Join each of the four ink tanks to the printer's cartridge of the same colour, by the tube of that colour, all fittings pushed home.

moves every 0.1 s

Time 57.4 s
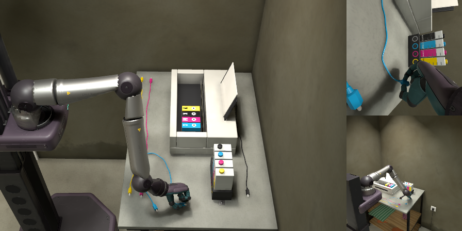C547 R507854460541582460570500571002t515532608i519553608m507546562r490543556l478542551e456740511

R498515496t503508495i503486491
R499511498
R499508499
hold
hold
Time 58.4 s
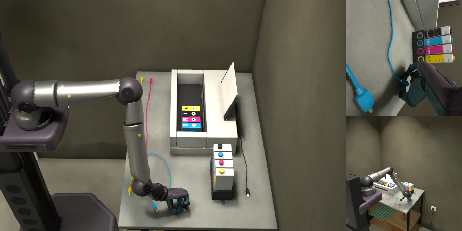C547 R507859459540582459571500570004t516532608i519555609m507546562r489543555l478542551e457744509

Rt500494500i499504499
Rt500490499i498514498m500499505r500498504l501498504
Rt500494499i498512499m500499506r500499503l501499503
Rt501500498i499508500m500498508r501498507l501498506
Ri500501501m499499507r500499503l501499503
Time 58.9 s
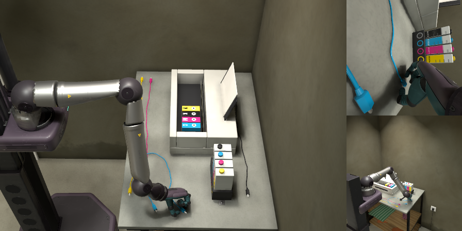C547 R507859459540582459571500570018t516523608i517568607m507544568r490542559l478540554e457744509

Rt501503499r501497504
Ri500499500m500500503r500498503l501499503
Rt500501500m500500502r500499503
hold
Rr500501501l500500501
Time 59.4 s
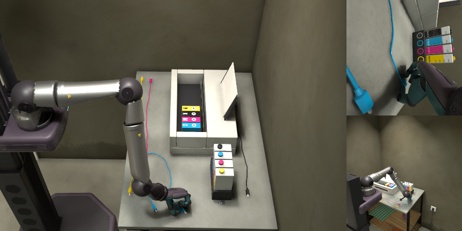C547 R507859459540582459571500570014t517526607i517568608m506543574r490539565l479538558e457744509

Rr500501501l500501501
R499500500500500499500r500501501
R499501499499501498500
R499502499498501498500
R499503499498501498500
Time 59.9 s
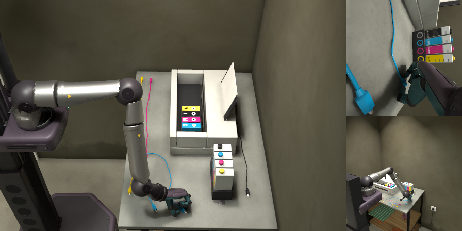C547 R507859458541581458572500570014t517526607i517568608m506543574r490540566l479539559e457745509

R498503499498501498500
R498502499498501498500
hold
hold
hold
Rt501505500i501495500
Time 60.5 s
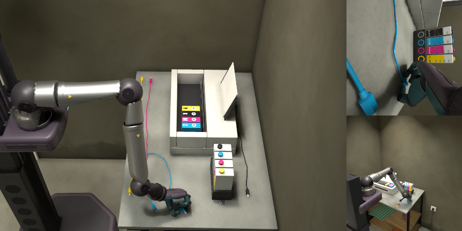C547 R507860458542579455572500569014t517526606i517568608m506543574r490540566l479539559e457746510

hold
hold
R499501499i500495500
hold
Rt500501500i500495500
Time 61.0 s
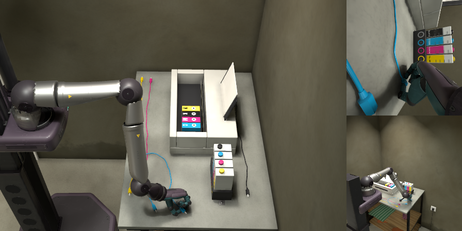C547 R507860458542579455572500569005t517532606i518560608m506543574r490540566l479539559e457746510

Rt500502500i501495500
Rt500503500
Rt500499500i500499500
Rt500501499i500498499m500500499r500500499
Rt501504498i501496498m500500497r500500497l500500498
Rt501506497i501495497l501500497
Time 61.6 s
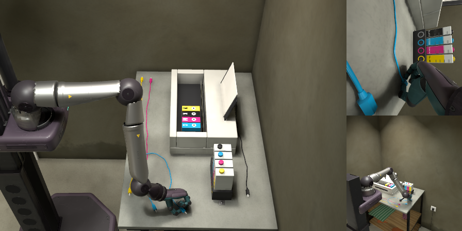C547 R507860458542579455572500569003t517533606i519559607m506543572r490540564l478539558e457746510

Ri501495498m500500497r500500497
Rt501505498i501494498m500500497r500500497l501501497
Rm500500497
Rm500500497r500500497l500500498
Rm500500497r500500497l500500498
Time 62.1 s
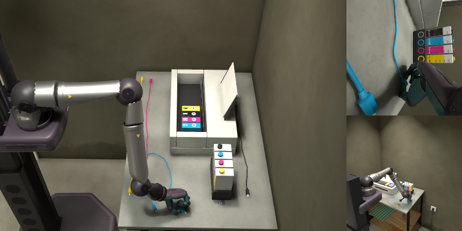C547 R507860458542579455572500569002t518534606i519559607m506543568r490540560l479540554e457746510

hold
Rt501507497i501492497m500500497r500501498l500501498
R498500499t502514493i503486492m500501498
R498499499t503521488i504480487l500501499
R499495499t503521487m500501499r499501499l500501499
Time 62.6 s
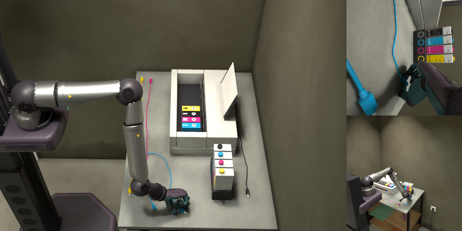C547 R507860458542579455573500569002t518534606i518558607m506544564r490541558l478541552e457746510

R499491500t503522487i505480487m500501499
R499484502500499500500t501518490i503483490m500501498r500501499l500501499
R499478505500497500500t500514493i503487493m500501497r500501498l500501498
R499476514501492500500t499510494i502490495
R498479525501485501500m500500499r500501499
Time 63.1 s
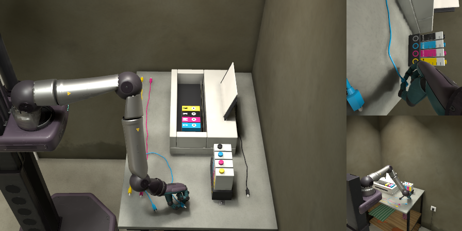C547 R507852461545579458568500573002t519534607i518557608m506546561r490542555l478542550e456740512

R497487539502477502500m500500501l500500501
R496495549502470503500t500512494i502489494
R496501556502466504500t501514492i502487492e499506515
R496503558502465504500t501516491i503485491e498508519
R497504554502467504500t502518489i503483489
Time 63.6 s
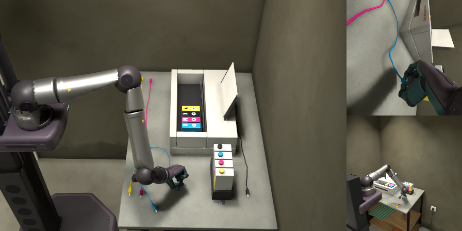C547 R506851485555582484527501596002t518534606i519557608m506546562r490543556l478542551e455738518

R497504546501472504500t502520487i503482487m500499500
R498502533501480503500t502522486i504480486
R498502521501487502500t502521487i504482488
R499501511501493501500t501516491i503485491m500500499l501500499
Rt500512494i502489494m500501499r499501499
